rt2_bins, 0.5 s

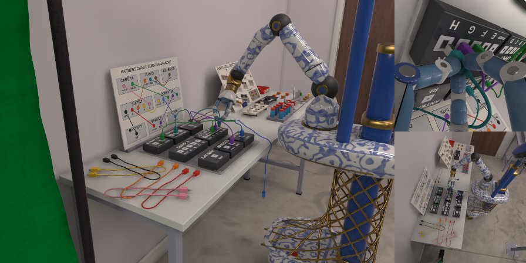R 500 125 888, 1 65 -76, 0 76 65, 7, tips 0 -8 144, 12 5 146, -12 4 146. Base. Camera -192 1474 1375, 49 -80 -34, -85 -52 0

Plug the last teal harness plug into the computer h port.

0 129 128 122 132 124 132 239 128 128 128 127 128 127 128 128 128 128 128 128
